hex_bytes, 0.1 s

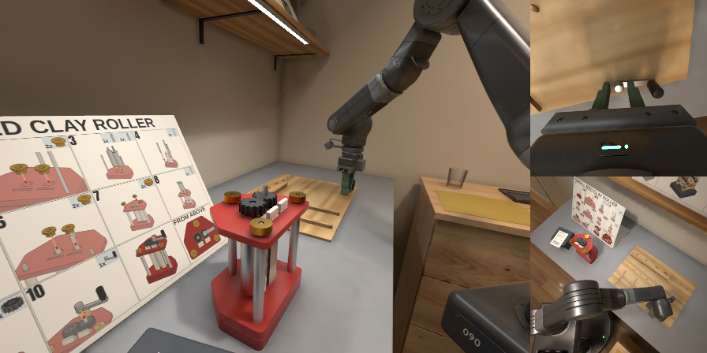R 294 264 793, -1 100 0, 62 0 79, 31. Base. Camera 291, 1 28 96, 100 -4 0

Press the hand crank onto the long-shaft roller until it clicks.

800800800800800800FFE800800800
